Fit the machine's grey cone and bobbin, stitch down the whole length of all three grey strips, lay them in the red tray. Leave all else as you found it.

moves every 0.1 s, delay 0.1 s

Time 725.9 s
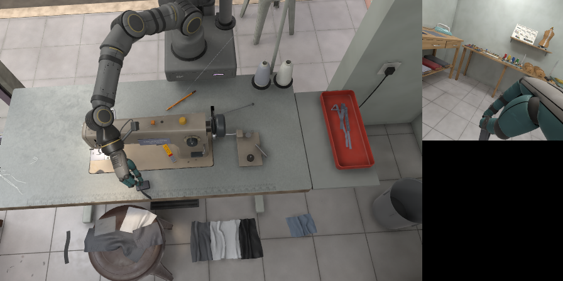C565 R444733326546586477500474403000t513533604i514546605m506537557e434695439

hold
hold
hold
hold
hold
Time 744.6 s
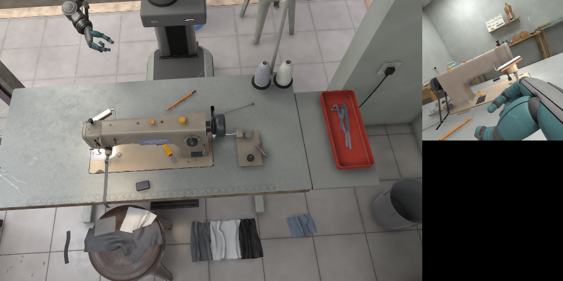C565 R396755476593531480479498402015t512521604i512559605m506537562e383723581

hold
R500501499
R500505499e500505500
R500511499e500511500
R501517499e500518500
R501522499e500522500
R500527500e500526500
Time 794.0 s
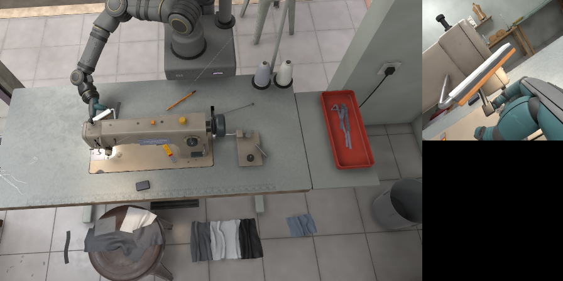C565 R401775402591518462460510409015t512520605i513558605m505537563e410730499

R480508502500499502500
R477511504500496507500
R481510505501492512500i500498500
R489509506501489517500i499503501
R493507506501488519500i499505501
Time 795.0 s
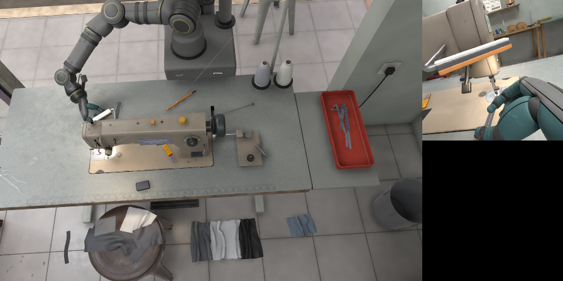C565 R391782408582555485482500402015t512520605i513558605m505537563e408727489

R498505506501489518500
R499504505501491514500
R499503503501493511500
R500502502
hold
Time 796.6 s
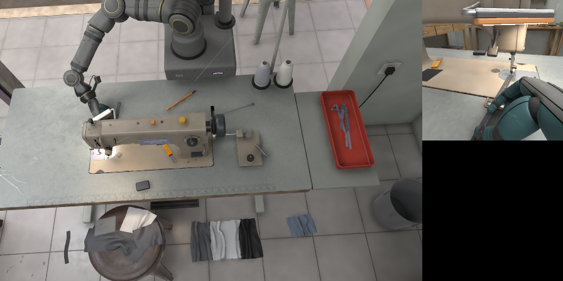C565 R397793413571570495495499400015t514520605i513558605m505537563e409725493

Rt499504500i500498500
Rt499506500i500495500
hold
Rt498505500i500495500
Rt498505500i500495500
Rt498505500i500495500
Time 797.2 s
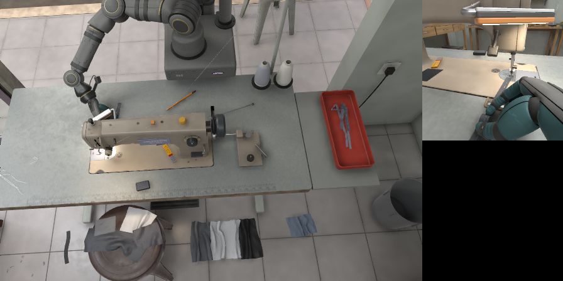C565 R397793413571570495495499400007t514526605i513554606m505537563e409726493

Rt498505500i500494500
Rt499505499i501495499m500500499
Rt499508498i501492498m500500497
Ri501493498
Rm500500497
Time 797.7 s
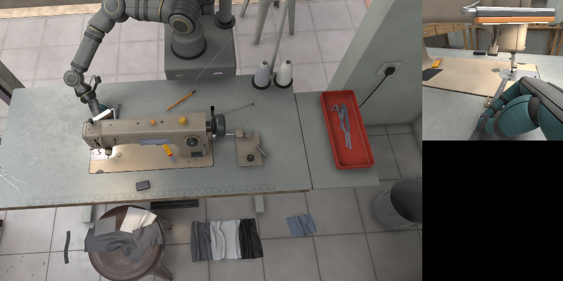C565 R397793413571570495495499400000t515532604i514546605m505537560e409726493

Rm500500497
Rt498504499i500497499
R500500499t498503499i500498499m500500498
Rt498502499i500499500
R500499499m500500501
Rt498503499i500498499
Rt499506498i501496498m500500501
R500498499t499505499i501496499m500500499
Rt499504499i500497499
R500497499t499503499
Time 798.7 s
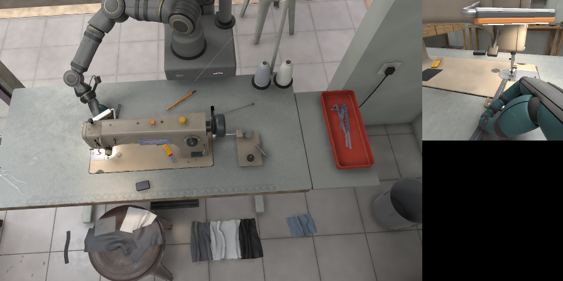C565 R397792413571571495495499400000t514533604i514546605m506537558e409725493

R500494500
R500491500
R499490501500502497500
R498491501500503494500
R496492502499506489500
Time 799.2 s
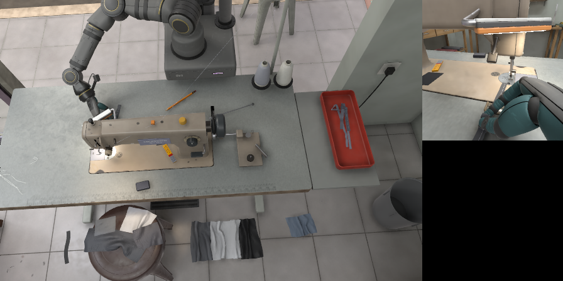C565 R397790413572570495494499400000t514533604i514546605m506537557e409724494

R494493503498508485500
R493493505498510482500
R492493505498511481500
R493493505498511480500
R493493505498511480500
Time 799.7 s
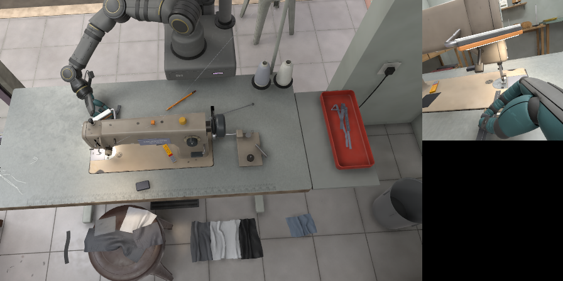C565 R395786415584551483481499402000t514533604i514546605m506537557e409728496

R493493505498510480500
R493492504498510480500
R493493504498510481500
R494493504498510482500
R495495504498508486500
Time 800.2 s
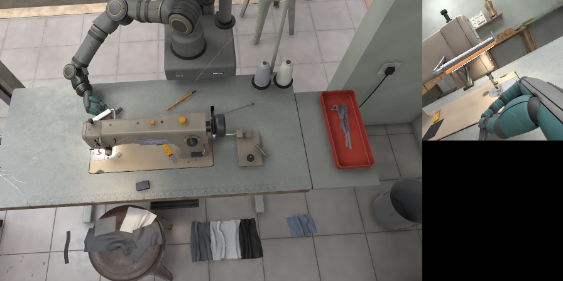C565 R392782417592524468466504406000t514533604i514546605m506537557e411734498

R497496502498506489500
R499498501
hold
hold
hold
R503494491e500499500
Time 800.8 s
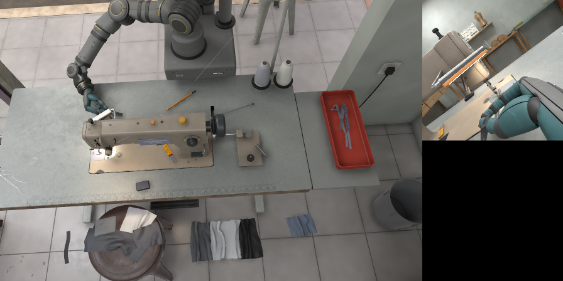C565 R391780417592512462461506408000t514533604i514546605m506537557e412736501

R505487483e500495500
R509478471
R512474465
R515477466
R517485472501501500500
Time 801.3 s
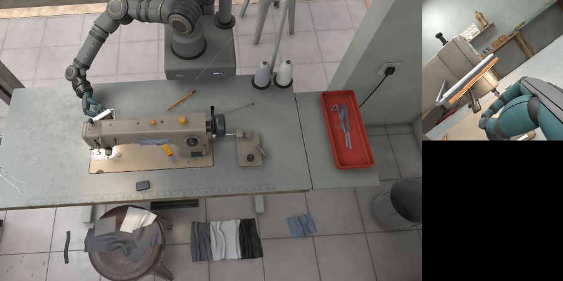C565 R394772407592512462461507408000t514533604i514546605m506537557e410733499

R517498480
R514507486
R509515489
R504516489500500500500
R503516487
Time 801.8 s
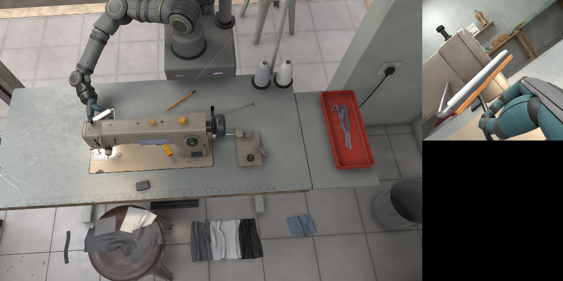C565 R399774400591512461460507409000t513532604i514546605m506537557e410734497

R502515485
R502513484t500505499
R502511485i501497499
R502507489t500506498i501496499m500500499
Rt499504499i500498500
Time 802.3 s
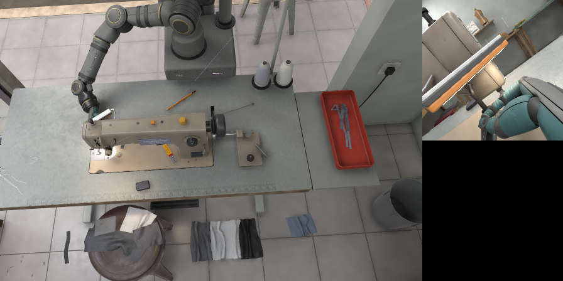C565 R399779395591512461460507408000t513532605i514544604m506537557e410737492

Rt500506498i500499500
Rt500507498i500499500
Rt500509497i500498499
R502501499m500500499
R503499508
R503497521
R504493538
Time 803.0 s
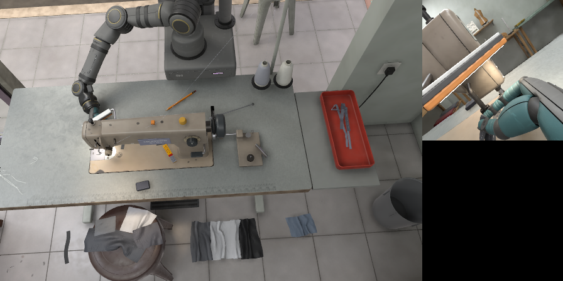C565 R400780397591512461460507409000t513531605i514544604m506537556e410737493

R504490550500499501500t500506499i500498500e509486542
R505484552500495504500m500500501e509481538
R504478547500491508500e508475529
R503473531501487512500e503472513
R501472516501485515500t501506498i501495498
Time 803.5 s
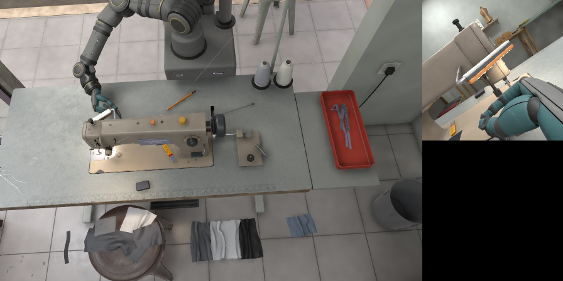C565 R402774416592518466465505406000t513532605i514545605m506537556e413731506

R501471504501484516500t501507498
R500472499501484516500t500508498i501494498
R501472498501484516500m500500499
R501472499501484516500t500507498
R501472499501484516500i501494498
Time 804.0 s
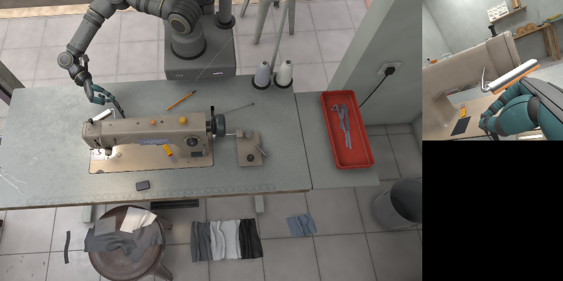C565 R402762419590542490489501401000t513533605i514546605m506537556e412717502

R501472499501484515500t500506498i501495499
R501473499501484515500m500500501
R501473499501484516500
R502473499501485515500
R502475499501486514500i501494498
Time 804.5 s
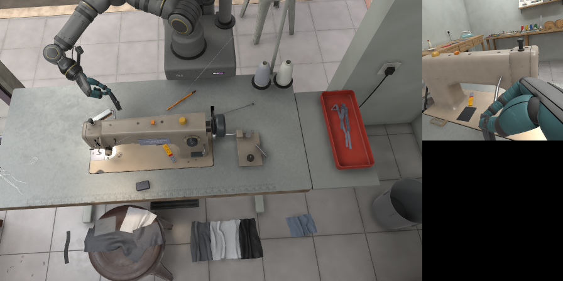C565 R402751420578562511512502401000t513533605i514546606m506537556e413706496

R502479500501488511500
R501485500501491509500
hold
R500496499
hold
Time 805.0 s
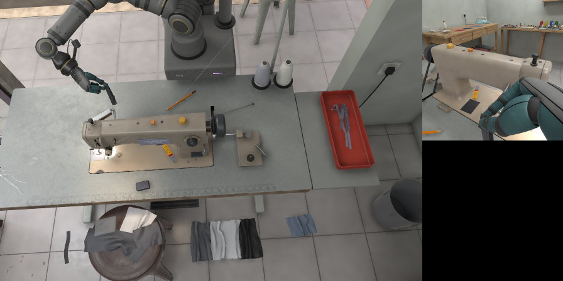C565 R402745420568570520523505403000t513533605i514546606m506537557e414701493

hold
R501500499
hold
hold
hold
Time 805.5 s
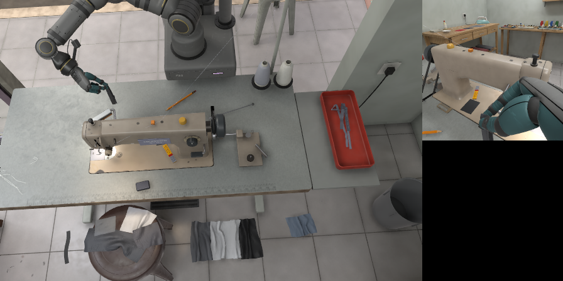C565 R402745420568570520523505403000t513533605i514546606m506537557e414701493

hold
hold
hold
R508491495499498501500
R516480490499497501500
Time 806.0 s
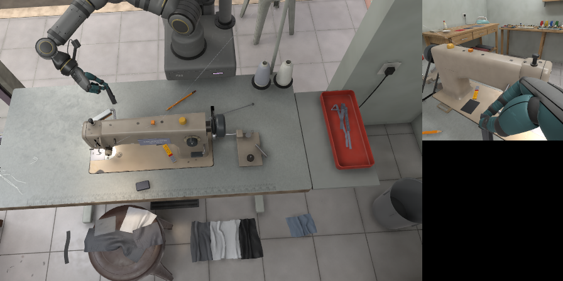C565 R402745420568570520524505403000t513533605i514546606m506537557e414701493

R527465483498495502500e506484498
R534456478497494502500
R539450475496493502500
R541449473496494501500
R542449472496495500500
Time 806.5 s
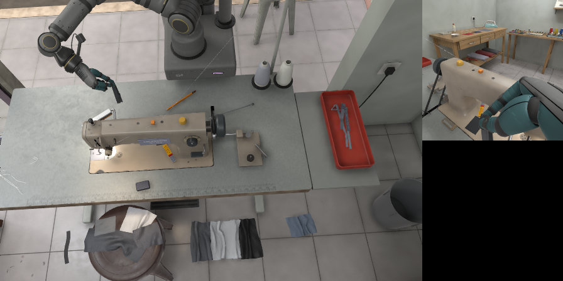C565 R414729412564573523531502405000t513533605i514546606m506537557e416695491

R543451471496496499500t500507498
R543452469496497497500i501493498
R544454468496498495500t501508497
R544456466497500493500i501492497m500500499
R545458466497501492500t500509497
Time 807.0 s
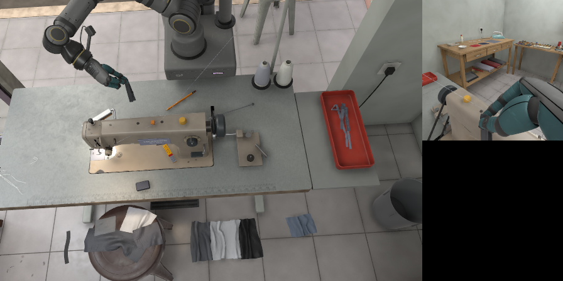C565 R432708399565573522536496407000t513533605i514545606m506537557e421686485

R547462465497502491500
R550466466497502491500m500500499e506495480
R554473467499501490500
R558479469500501490500
R562488471502501489500
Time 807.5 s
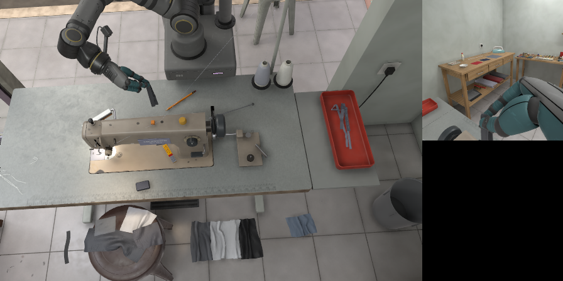C565 R454693385574564519533489406000t513533605i514546606m506537555e424683476

R565496474503501489500
R566504477504500489500
R566510479505500489500
R566514480505499490500
R566515480506500490500
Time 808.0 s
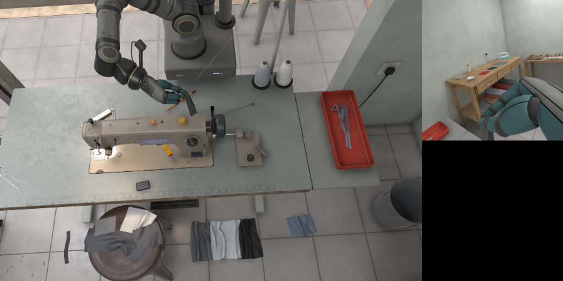C565 R482692375583551522532489406000t513533605i514546606m506537555e427682467

R566515480506499490500
R566515481506500489500
R567515481505500489500
R567516481506500489500
R567516481506500489500
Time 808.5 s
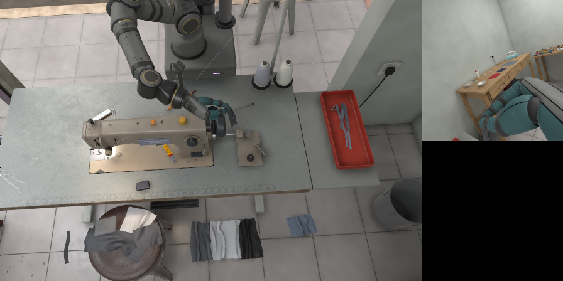C565 R510698367590535527532492405000t513533605i514546606m506537555e431686453

R566516481506499490500
R566516481505500490500
R567517483504500491500
R567519487503502493500
R567521492501503496500
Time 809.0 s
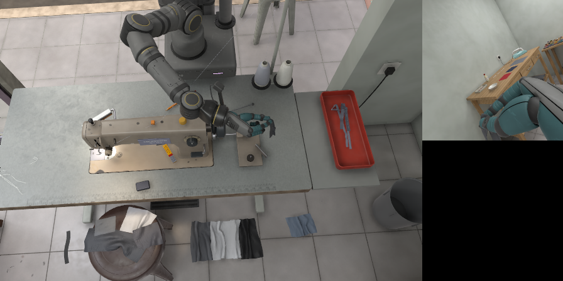C565 R539704359593519531532495405000t513533605i514546606m506537555e440694435

R566523498498504499500
R566525503495505502500
R564527509492507505500
R563529514490508508500
R560530519488509510500
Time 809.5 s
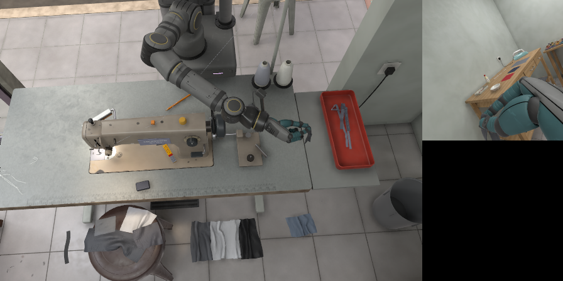C565 R568714359595521524526491404000t513533605i514546606m506537555e455703424

R559531522487510511500
R558531524487511512500
R558531524486511513500
R558530524486511513500
R558530524486510513500
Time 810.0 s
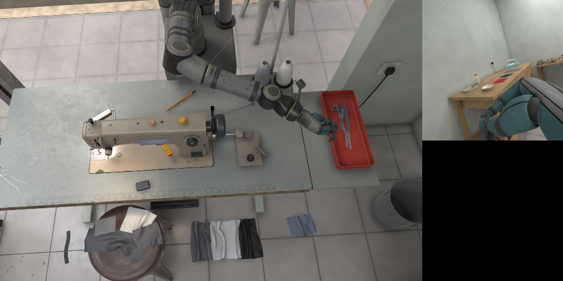C565 R593729368592540504515476404000t513533605i514546606m506537555e471707419

R559531525486510513500
R558531524487510513500
R557530524487511512500
R554528522488510511500
R544523519490508510500
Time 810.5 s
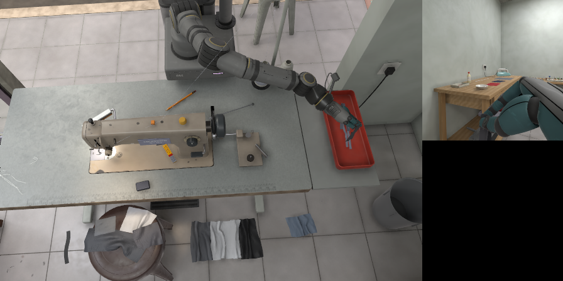C565 R618742377582555482507459409000t513534605i514546606m506537555e499709424

R532518513492506507500
R517510507
R507504503498502502500t500507498i501493498
Rt500506498i501494498m500500501
hold
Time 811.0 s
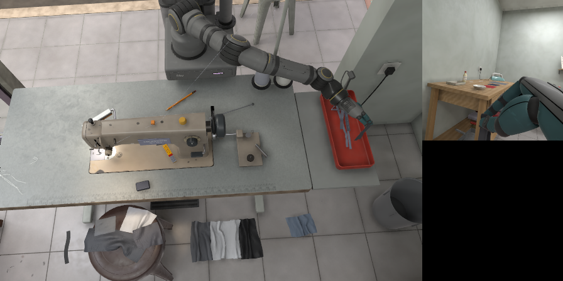C565 R629749381575560472505452412000t513534605i514546606m506537555e516716433

hold
Rm500500501
hold
hold
R498499500
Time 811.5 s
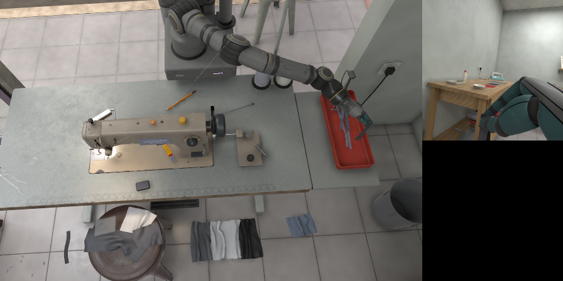C565 R629749381575560472505452412000t513534605i514546606m506537556e517716433

hold
hold
hold
hold
hold
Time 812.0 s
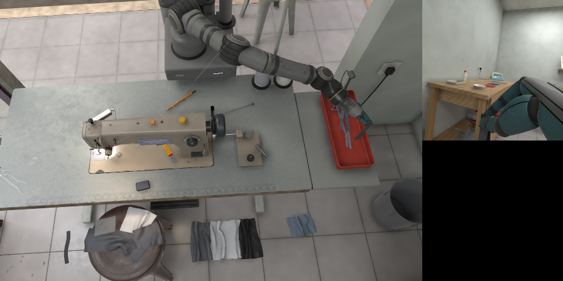C565 R629749381575560472505452412000t513534605i514546606m506537557e516716433

hold
R499511500
R498524500
R498540504502499502500
R498548510504498504500
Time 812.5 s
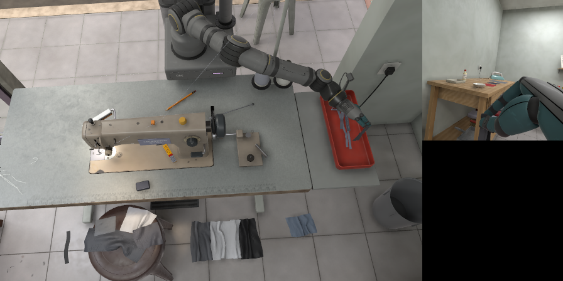C565 R629753381575560472505452412000t513534605i514546606m506537557e517717433

R499548520507496509500
R499545527510494513500e501508501
R499540533513493516500e501504501
R498539535514492517500
R498538535514492517500
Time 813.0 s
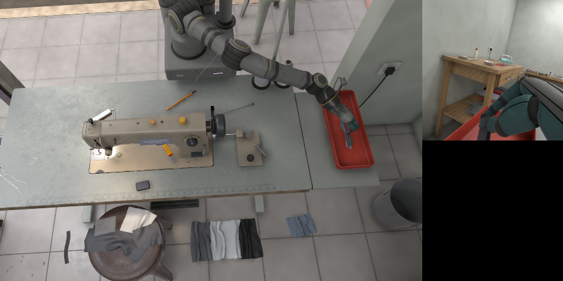C565 R629773392566574485518466408000t513533605i514546606m506537557e518723434

R499536534513492517500
R499530528511494514500
R499522520508496510500
R499512511505498506500
hold
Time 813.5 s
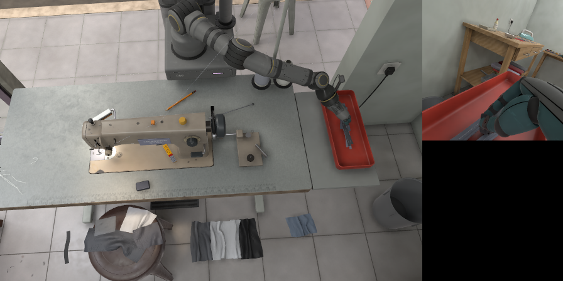C565 R628788404550587504532486406000t513533605i514546606m506537557e521725436

R499500501
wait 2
Rt501505499i501495499m500500501
Rt500499500i500501500m500500503
Rt500492500i499507500m500500505
Rt500490499i499509499
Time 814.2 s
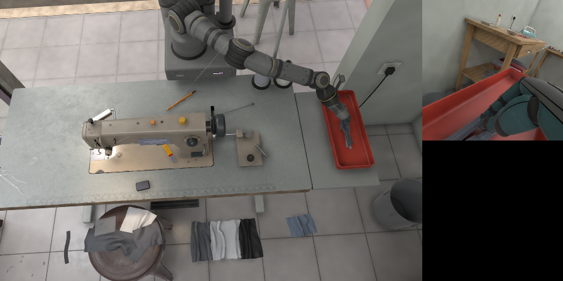C565 R628788405548588505532488406000t513532605i514547606m506537558e521725437

Rt500491499i499509499m500500503
hold
Rt500498500i500502500
hold
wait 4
R497494500t500497500i500503500
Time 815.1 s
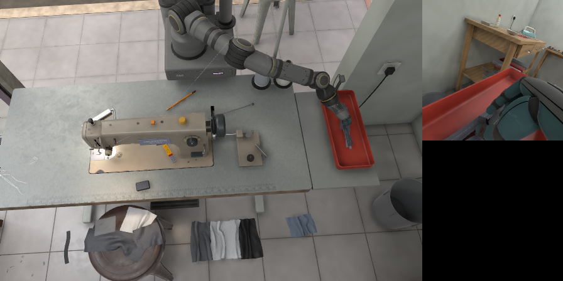C565 R628788405548588505532488406011t513523604i513555605m506537562e521725437

R492485500
R485472499t500494500i500506500
R477459500t500490500i500510500
R470452502t500488500i500512500e467461480
R465448505t500490500
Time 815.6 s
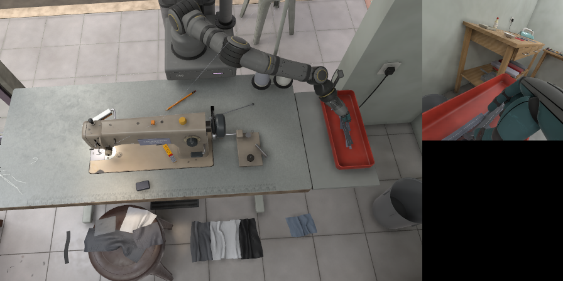C565 R623779405548587505532488406022t513516604i513563605m506537562e517718433

R463449507
R463451508
R467459508
R474468506
R483479504
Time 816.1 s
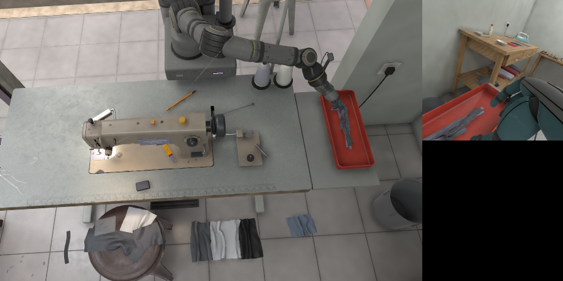C565 R608759408548587505532487406033t513508604i513570605m506537562e501700428

R491489502
hold
hold
R499499500
hold
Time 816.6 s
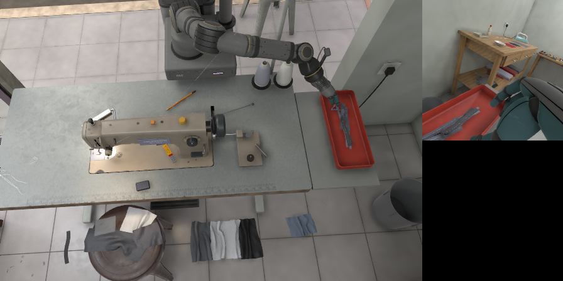C565 R605755409548588505532488406033t513508604i513570605m506537562e497696428

hold
hold
hold
hold
hold
